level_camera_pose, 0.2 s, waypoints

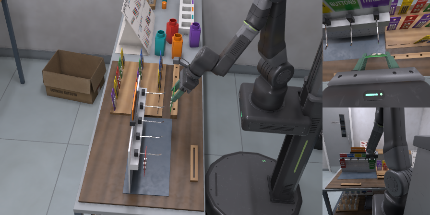R 106 1162 1344, -49 87 2, 5 0 100, 54. Base. Camera 1375, 3 68 73, 100 -4 0
R526790586451587502505500600054 B500500500

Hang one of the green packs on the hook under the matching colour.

R525791579454589502505500600049
